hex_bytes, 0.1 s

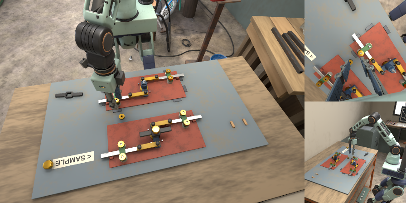R -131 512 316, 0 100 1, 18 -1 98, 41. Base. Camera 615, 2 85 52, 100 -2 0

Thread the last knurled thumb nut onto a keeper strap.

7EF7D180480D803580B49800800800
